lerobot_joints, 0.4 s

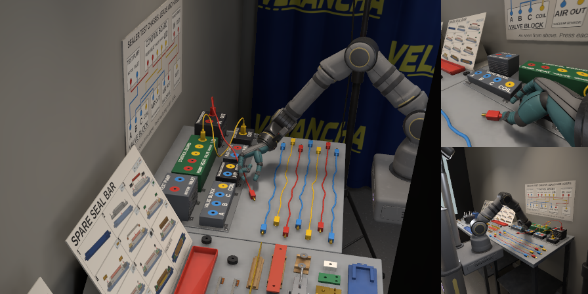R joints 15 43 7 103 -94 -44 102, 538 97 44, -13 70 -71, 98 19 0, 12, tips 13 22 105, 13 57 106, 5 37 62. Torso joints 575. Base. Camera 341 1757 969, 15 -88 -44, -98 -19 3
{"j1.pos": 15.0, "j2.pos": 42.9, "j3.pos": 7.3, "j4.pos": 103.0, "j5.pos": -93.9, "j6.pos": -43.8, "j7.pos": 102.1, "grip.pos": 15, "thumb_x.pos": 13.0, "thumb_y.pos": 21.9, "thumb_z.pos": 104.7, "index_x.pos": 12.6, "index_y.pos": 56.9, "index_z.pos": 105.6, "middle_x.pos": 5.2, "middle_y.pos": 36.9, "middle_z.pos": 62.0, "t1.pos": 574.9, "forward.pos": 0.0, "left.pos": 0.0, "turn_left.pos": 0.0}

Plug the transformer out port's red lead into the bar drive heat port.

{"j1.pos": 14.5, "j2.pos": 44.5, "j3.pos": 6.9, "j4.pos": 100.7, "j5.pos": -95.7, "j6.pos": -44.5, "j7.pos": 103.4, "grip.pos": 16, "thumb_x.pos": 13.0, "thumb_y.pos": 21.6, "thumb_z.pos": 104.4, "index_x.pos": 12.7, "index_y.pos": 57.1, "index_z.pos": 105.3, "middle_x.pos": 5.1, "middle_y.pos": 37.1, "middle_z.pos": 61.7, "t1.pos": 574.9, "forward.pos": 0.1, "left.pos": -0.2, "turn_left.pos": 0.0}
